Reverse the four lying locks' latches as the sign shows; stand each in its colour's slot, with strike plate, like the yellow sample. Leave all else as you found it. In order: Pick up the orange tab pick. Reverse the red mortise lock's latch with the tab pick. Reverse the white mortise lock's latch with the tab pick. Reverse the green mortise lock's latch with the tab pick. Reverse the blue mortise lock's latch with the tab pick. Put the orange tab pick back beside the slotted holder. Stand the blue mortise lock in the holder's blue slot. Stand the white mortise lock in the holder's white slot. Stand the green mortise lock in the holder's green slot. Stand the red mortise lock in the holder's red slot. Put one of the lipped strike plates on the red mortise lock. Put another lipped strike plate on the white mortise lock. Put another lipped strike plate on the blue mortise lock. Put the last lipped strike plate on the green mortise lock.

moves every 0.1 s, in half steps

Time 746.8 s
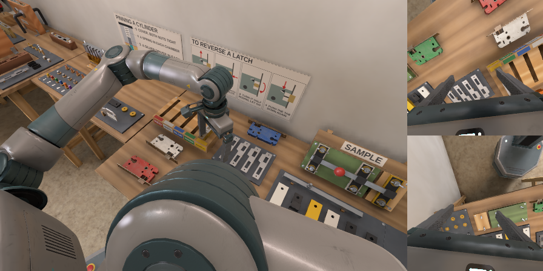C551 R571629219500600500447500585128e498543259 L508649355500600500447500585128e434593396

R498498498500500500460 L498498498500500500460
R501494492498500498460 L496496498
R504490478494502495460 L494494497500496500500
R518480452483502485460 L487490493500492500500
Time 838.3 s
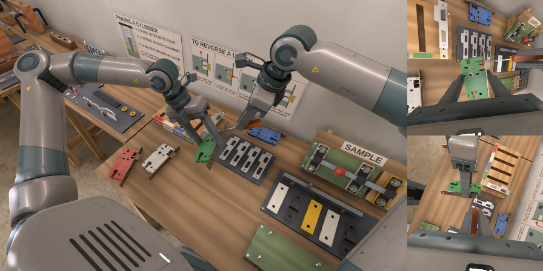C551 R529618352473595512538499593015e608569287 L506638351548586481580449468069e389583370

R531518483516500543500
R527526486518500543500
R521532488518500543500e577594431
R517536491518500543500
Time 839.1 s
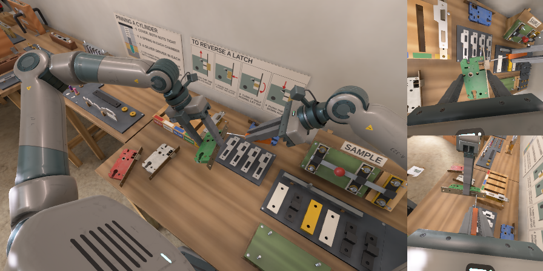C551 R535627350437573526538500593015e630596267 L506638350548586481580449468069e389583370

hold
hold
hold
hold
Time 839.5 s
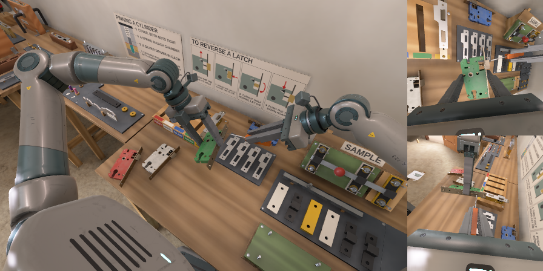C551 R536628350433569528538500593015e631599265 L506638350548586481580449468069e389583370

hold
hold
R496500498
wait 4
R494502500502500506500
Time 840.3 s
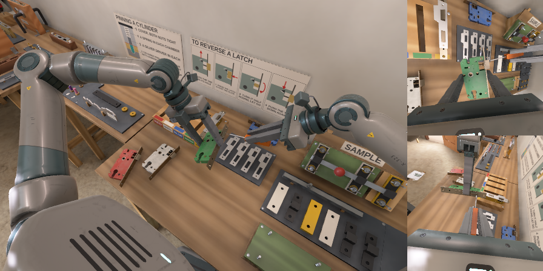C551 R535628350433569528538500593015e631599265 L506638350548586481580449468069e390583370

R490506503503500510500
R486510505503500510500
R484508505
R480506506
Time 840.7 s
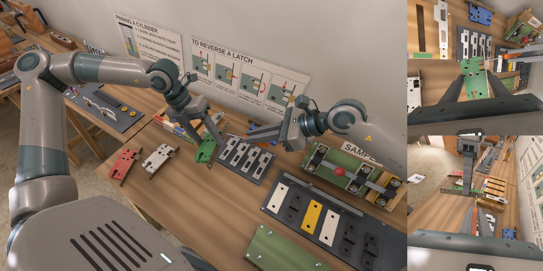C551 R534630351430565528538500593015e632602265 L506639351547586481580449468069e389583370

R476506506
R476506506
R478506506
R480506506502500504500
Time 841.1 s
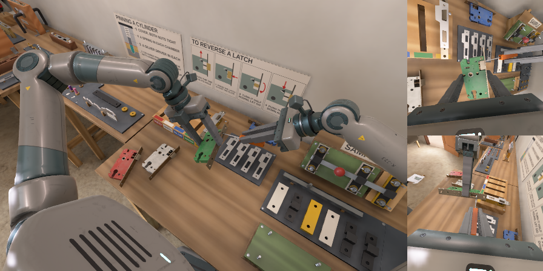C551 R531631352430566528538500593015e631602267 L506638351548586481580449469069e389583370

R480506506502500506500
R482508505505500514500
R484512503510500521500
R486514501513498531500
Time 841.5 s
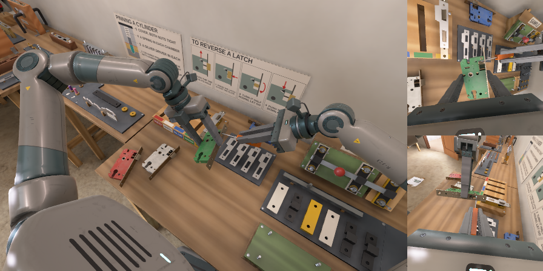C551 R529633353427561530538500592015e631605267 L506638351548586481580449468069e389583370

R490516499515498537500
R490512497513498535500
R489508493512500529500
R487502487508500519500
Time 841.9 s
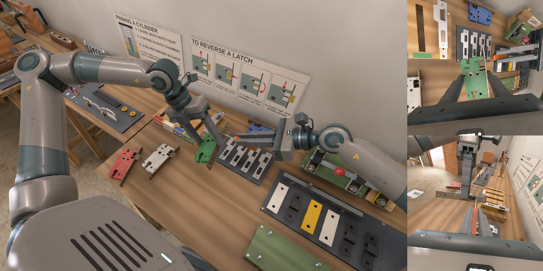C551 R528635353417544534538500592015e634617262 L506638350547586481580449468069e390583370

R486498479e503516488
R484494473e503502490
R486494473500496500500e502492496
R488494473498496494500
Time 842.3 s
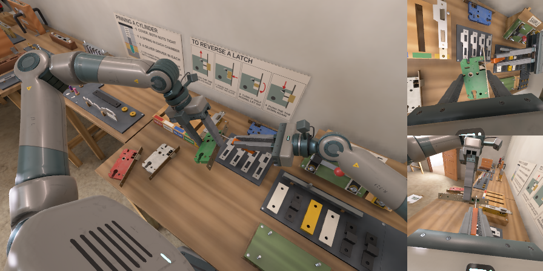C551 R526635350415540536539500592015e635619259 L506638350547586481580449468069e390583370

R490492473495496486500
R494486478490496475500
R499480484485496463500
R501476490482498455500
